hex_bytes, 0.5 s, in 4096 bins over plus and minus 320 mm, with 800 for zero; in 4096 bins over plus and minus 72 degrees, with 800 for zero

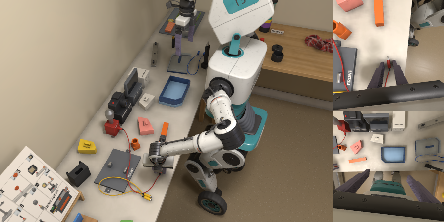R 90 765 1174, 0 100 0, 48 0 88, 128. L -30 1134 694, 2 97 26, 100 0 -9, 29. Base. Camera 1928, 0 72 69, 100 0 0

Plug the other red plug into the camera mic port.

8008008008008008000008027FF801800800800FF1800800800
